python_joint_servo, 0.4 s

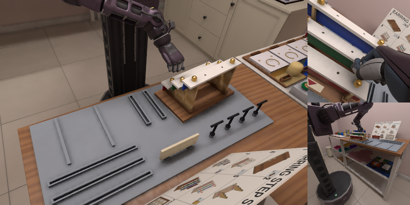R joints 112 43 -122 121 49 -49 96, 506 -74 928, 7 21 -98, 99 10 9, 0, tips 29 55 85, 17 36 53, 4 33 54, -8 31 50, -18 31 46. Torso joints 598. Base. Camera 982 -500 1399, -57 40 -72, 51 86 8
arm.servo_j([1.960, 0.749, -2.136, 2.119, 0.849, -0.853, 1.682])
arm.gripper.move(0.000)
arm.move_thumb(0.029, 0.055, 0.085)
arm.move_index(0.017, 0.036, 0.053)
arm.move_middle(0.004, 0.033, 0.054)
arm.move_ring(-0.008, 0.031, 0.050)
arm.move_little(-0.018, 0.031, 0.046)
torso.move(0.598)
base.move(0.000, 0.000, 0.000)

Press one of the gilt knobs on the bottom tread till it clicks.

arm.servo_j([1.831, 0.750, -2.131, 2.115, 0.696, -0.864, 1.748])
arm.move_middle(0.005, 0.034, 0.054)
arm.move_ring(-0.008, 0.032, 0.049)
